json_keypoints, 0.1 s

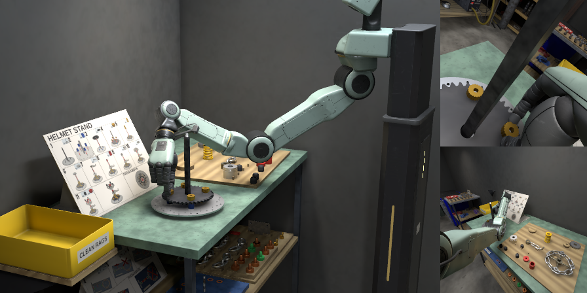R 503 542 65, -10 1 -100, -30 95 4, 7, tips 18 37 148, 21 75 149, 9 53 79, -13 50 71. Camera -607 2163 763, 47 -84 -27, -87 -49 0
{"arm": {"points": [514.9, 540.8, 184.3, 507.3, 528.7, 64.3, 499.0, 554.9, 65.3], "thumb": [18.4, 37.5, 148.0], "index": [20.8, 75.5, 149.3], "middle": [8.5, 52.6, 79.4], "ring": [-13.5, 50.0, 70.9]}}

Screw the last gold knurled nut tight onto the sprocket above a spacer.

{"arm": {"points": [514.8, 537.9, 184.0, 504.2, 531.8, 64.2, 503.3, 551.8, 65.0], "thumb": [21.4, 50.5, 145.0], "index": [22.8, 63.5, 146.3], "middle": [8.5, 52.6, 77.7], "ring": [-13.4, 50.3, 69.7]}}
